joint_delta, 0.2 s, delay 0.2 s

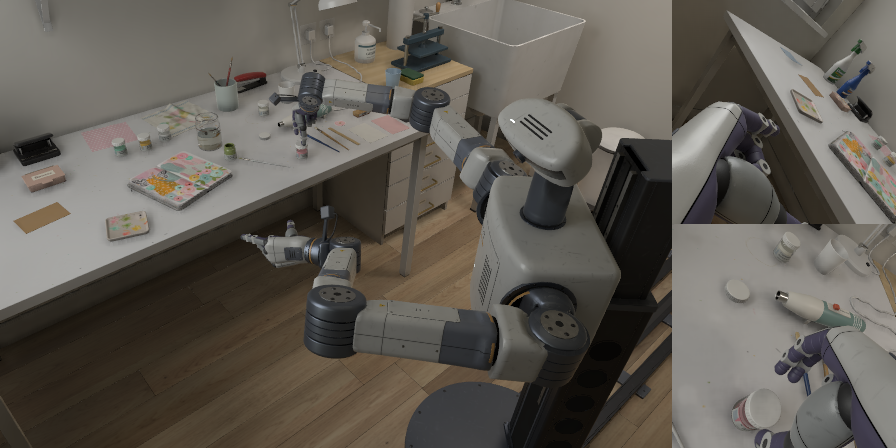R joints 104 68 -101 64 -121 81 -110, 577 -668 75, 0 0 -100, 31 -95 0, 54, tips 15 12 124, 24 81 126, 6 81 125, -10 40 66, -22 39 60. L joints 94 1 -112 96 5 -71 -168, 599 -194 76, 51 -83 -23, -85 -53 0, 72, tips 15 12 123, 15 -106 124, 6 -44 75, -10 -40 66, -22 -39 60. Torso joints 460. Base. Camera 372 809 886, 5 -79 -61, -100 -7 1

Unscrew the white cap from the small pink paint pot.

R497502499503499497504501t500500500i500500500m500500500r500500500l500500499 L500500500500500500500499t500500500i500500500m500500500r499500501l500500500 B500500500
